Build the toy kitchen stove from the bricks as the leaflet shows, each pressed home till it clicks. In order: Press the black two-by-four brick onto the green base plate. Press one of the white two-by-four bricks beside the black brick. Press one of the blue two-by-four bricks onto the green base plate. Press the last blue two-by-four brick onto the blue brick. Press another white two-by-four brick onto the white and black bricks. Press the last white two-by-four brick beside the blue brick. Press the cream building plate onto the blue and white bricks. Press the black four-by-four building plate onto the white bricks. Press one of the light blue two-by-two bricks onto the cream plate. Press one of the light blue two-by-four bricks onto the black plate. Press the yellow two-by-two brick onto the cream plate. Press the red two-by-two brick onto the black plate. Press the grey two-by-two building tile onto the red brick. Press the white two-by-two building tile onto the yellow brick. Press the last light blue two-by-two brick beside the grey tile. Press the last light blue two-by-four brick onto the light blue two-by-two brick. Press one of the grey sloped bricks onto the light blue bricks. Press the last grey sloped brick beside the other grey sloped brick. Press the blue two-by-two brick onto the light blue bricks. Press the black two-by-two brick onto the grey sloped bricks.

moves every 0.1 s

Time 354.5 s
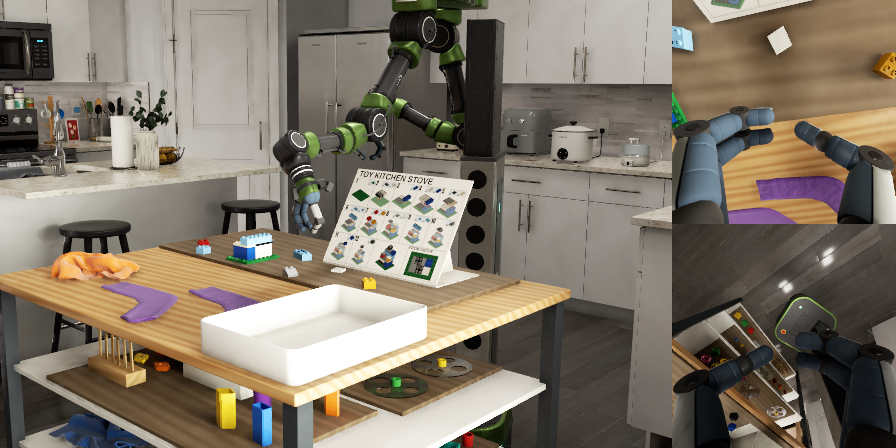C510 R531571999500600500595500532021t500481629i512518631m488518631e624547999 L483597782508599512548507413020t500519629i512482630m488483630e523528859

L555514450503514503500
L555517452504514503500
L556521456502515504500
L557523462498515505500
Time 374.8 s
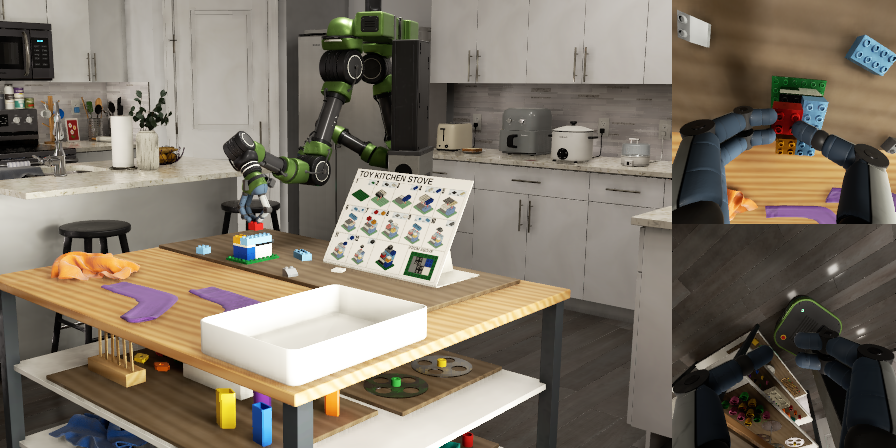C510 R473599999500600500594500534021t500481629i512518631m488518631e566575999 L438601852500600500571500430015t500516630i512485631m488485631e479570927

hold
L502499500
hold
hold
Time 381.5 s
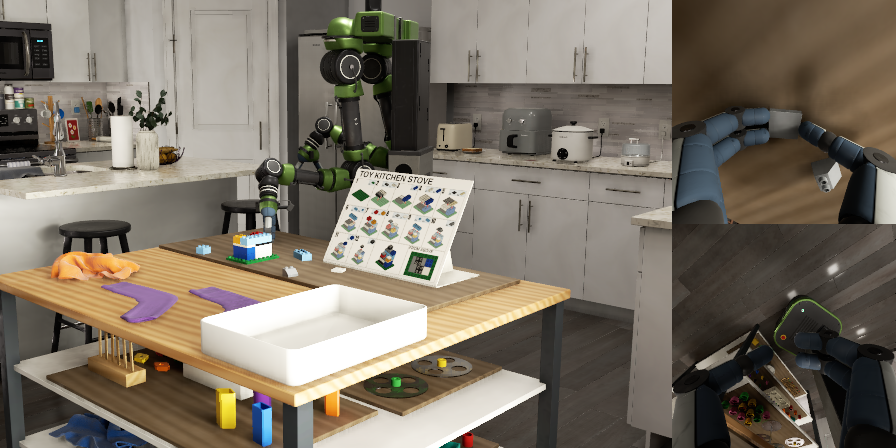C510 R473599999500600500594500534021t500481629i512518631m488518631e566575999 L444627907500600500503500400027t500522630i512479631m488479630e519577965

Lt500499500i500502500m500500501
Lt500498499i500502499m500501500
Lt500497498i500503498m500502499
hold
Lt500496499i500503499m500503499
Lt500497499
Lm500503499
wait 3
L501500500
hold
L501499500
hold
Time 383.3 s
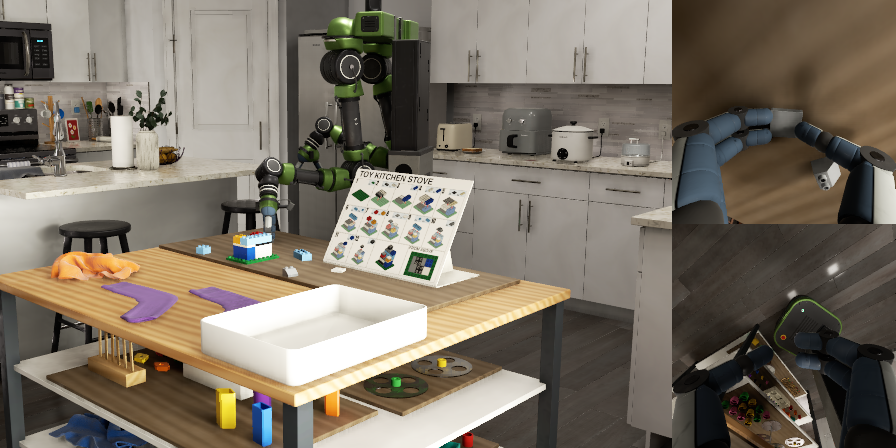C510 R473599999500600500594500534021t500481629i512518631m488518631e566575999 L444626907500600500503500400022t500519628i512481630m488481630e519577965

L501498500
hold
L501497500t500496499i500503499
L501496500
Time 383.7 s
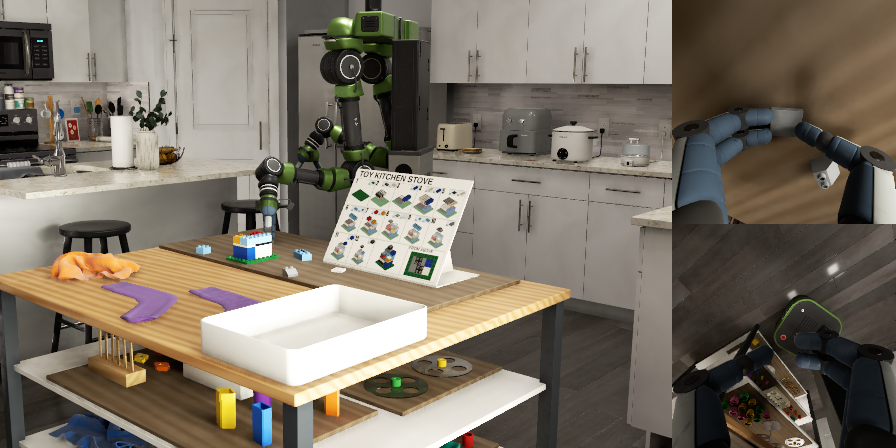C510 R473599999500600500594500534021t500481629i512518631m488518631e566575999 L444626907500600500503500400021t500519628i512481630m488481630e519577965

L501492500
L500486500
L500479498
L499473488500495500500
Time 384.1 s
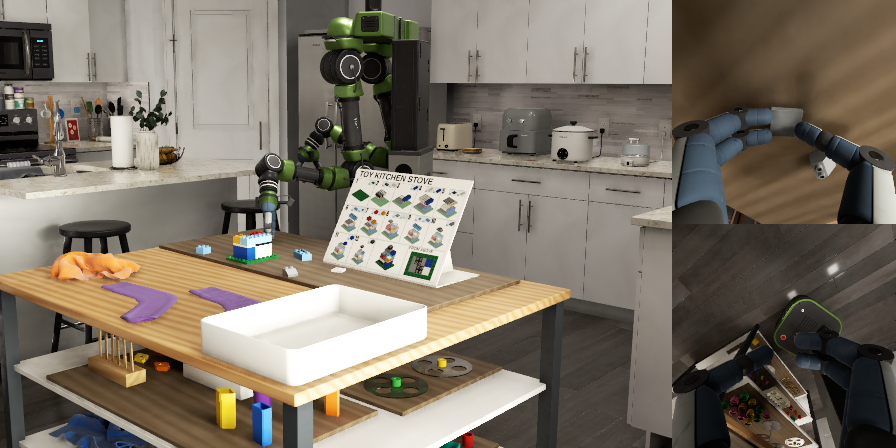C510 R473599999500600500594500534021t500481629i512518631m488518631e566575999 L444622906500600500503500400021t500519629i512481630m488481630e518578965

L499470475500490500500
L498471459500483500500
L497473448500479500500
L497474442500477500500
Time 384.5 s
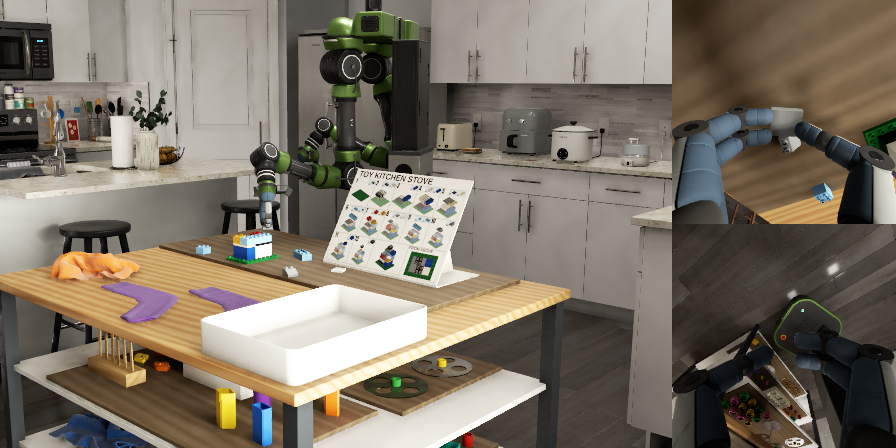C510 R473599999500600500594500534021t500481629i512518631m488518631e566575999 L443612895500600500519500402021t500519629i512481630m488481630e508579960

L496474441500477500500
L497474441500476500500
L497475440500476499500
L497479439499476499500
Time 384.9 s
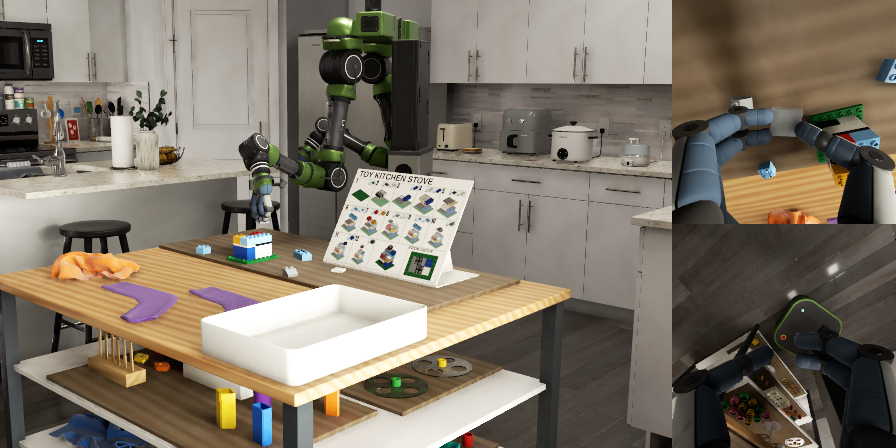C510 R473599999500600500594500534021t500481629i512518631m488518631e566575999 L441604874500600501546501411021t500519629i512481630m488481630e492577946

L497485440499476500500
L497495447499478500500
L498503456499482500500
L500506471499488500500
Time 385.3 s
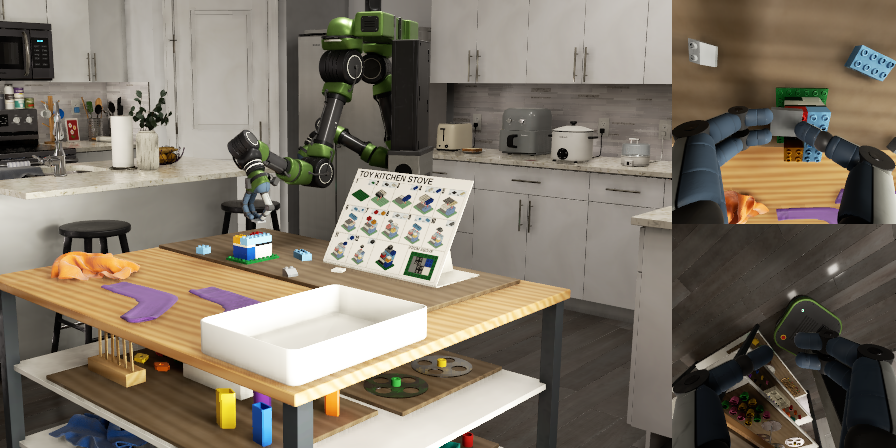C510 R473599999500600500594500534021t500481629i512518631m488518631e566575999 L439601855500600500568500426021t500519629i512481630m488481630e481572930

L500505483499493500500
hold
L501500498
Lt500495497m500503499
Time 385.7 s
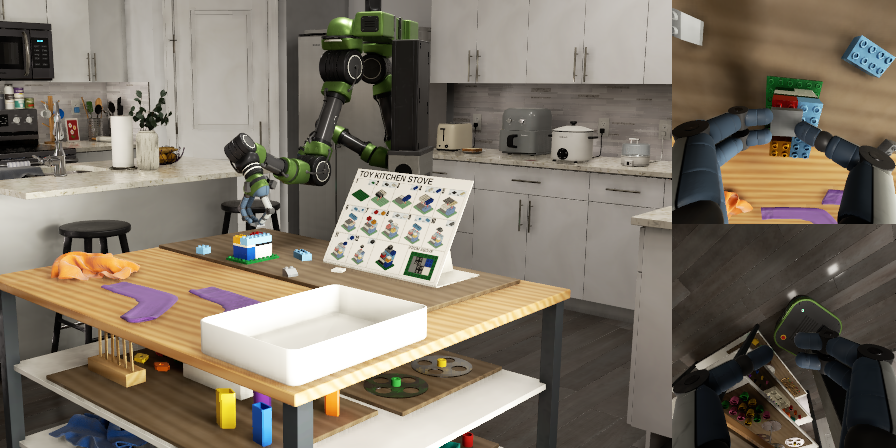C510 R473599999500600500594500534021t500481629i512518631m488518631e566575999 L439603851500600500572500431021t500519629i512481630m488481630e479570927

hold
hold
hold
hold
L501499502
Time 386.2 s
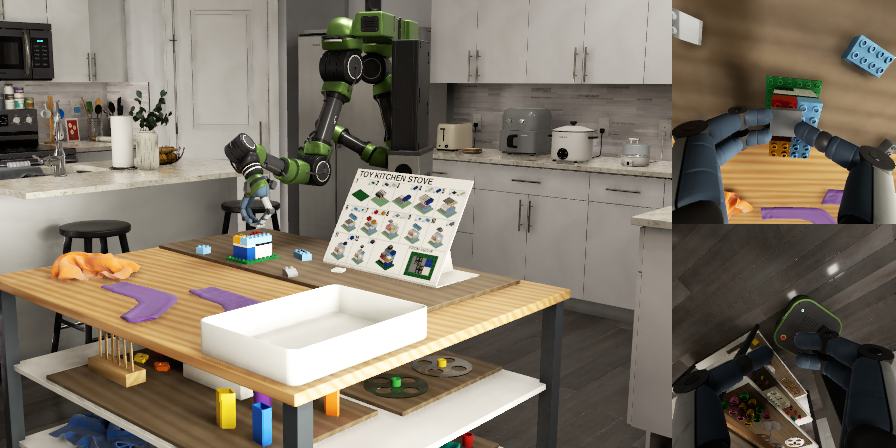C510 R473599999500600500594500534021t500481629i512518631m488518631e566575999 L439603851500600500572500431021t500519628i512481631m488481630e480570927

hold
hold
hold
L500504501
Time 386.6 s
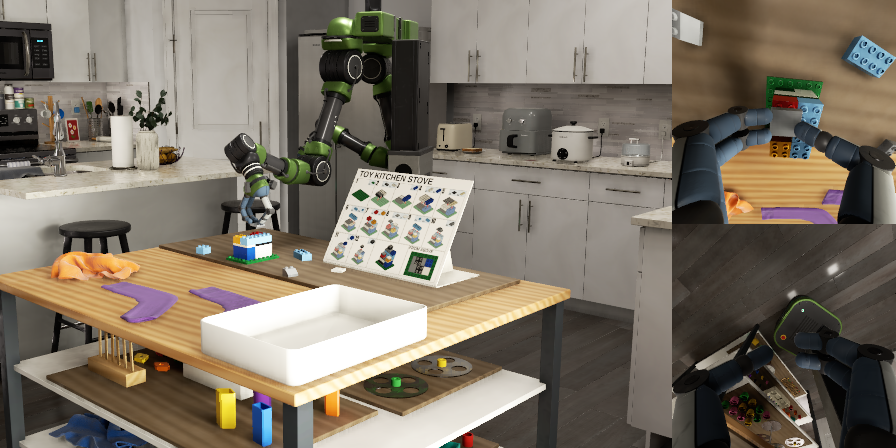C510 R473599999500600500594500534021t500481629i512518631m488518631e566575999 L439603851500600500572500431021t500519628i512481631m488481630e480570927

L499509500
L499512501500501500500
L500511500
L501509501
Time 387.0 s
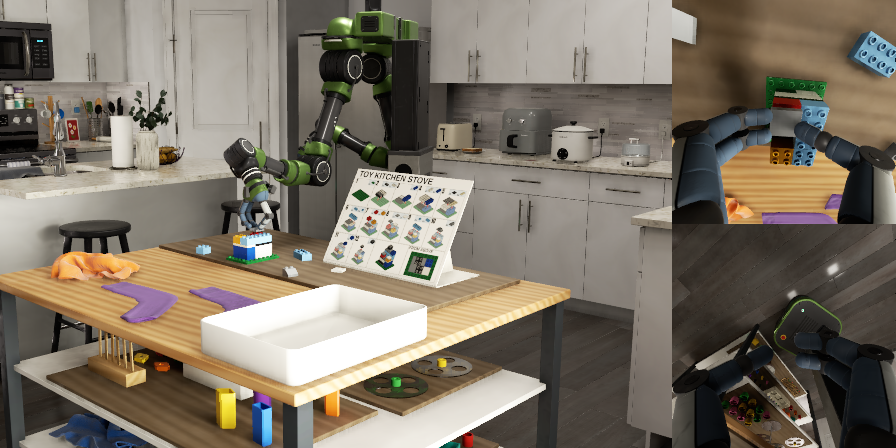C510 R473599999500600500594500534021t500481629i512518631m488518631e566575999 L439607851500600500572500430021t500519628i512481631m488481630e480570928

L501506501
hold
L501501501
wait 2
L501504501
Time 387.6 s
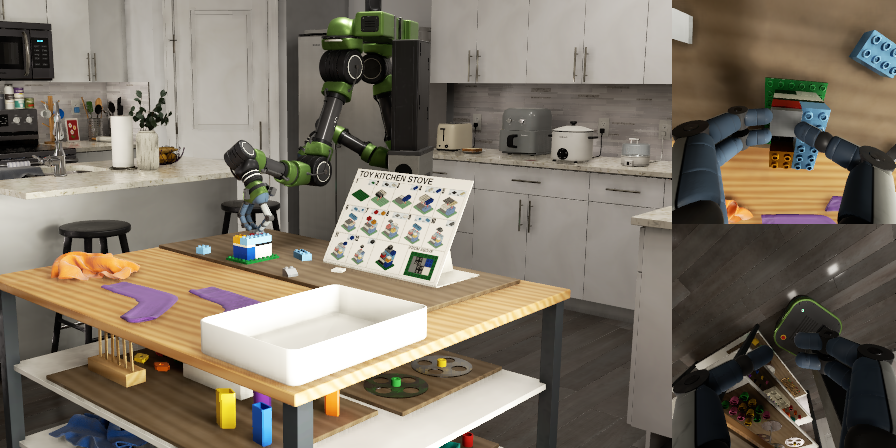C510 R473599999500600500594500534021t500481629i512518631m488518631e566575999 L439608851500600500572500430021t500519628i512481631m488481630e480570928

L502508502
L502511502
L502513503
L502512503501500500500
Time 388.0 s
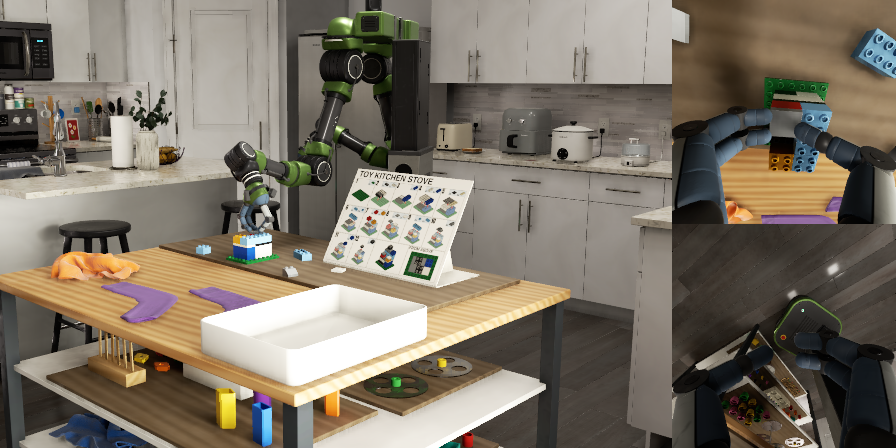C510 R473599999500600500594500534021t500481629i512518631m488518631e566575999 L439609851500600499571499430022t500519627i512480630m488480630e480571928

L502511503t500498500i500503500
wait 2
L502507502t500499501i500502500m500501500
L502503501t500499500i500501500m500500501
L501500501t500501500i500498500m500498500
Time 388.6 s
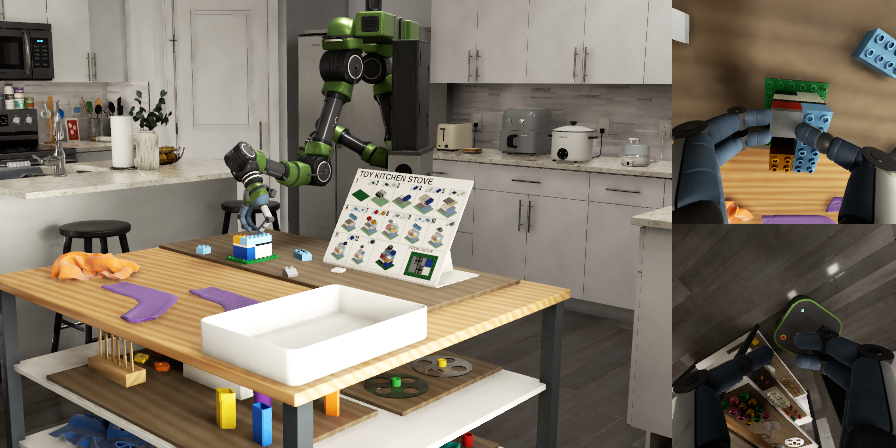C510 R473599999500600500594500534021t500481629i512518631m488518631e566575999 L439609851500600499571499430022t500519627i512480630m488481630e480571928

L501498501t500503500i500497500m500497500
L501495501m500497500
L501491501
L502483501t500502501i500498500m500498500
